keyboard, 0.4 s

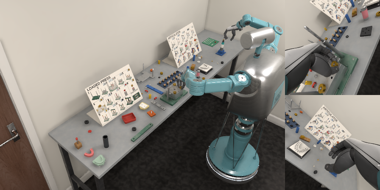R 741 1090 2046, 0 100 0, -75 0 66, 29, tips 15 25 124, 23 69 125, 7 69 125. L 304 1301 1639, 0 100 -1, 40 -1 -92, 15, tips 16 -34 123, 24 -64 124, 6 -63 125. Base. Camera 1388, 0 64 76, 100 0 0

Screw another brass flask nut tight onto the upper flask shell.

R> x1 L> f1 s1 q16 z4 thumb 0 10 3 index 1 -7 1 middle 0 -7 2
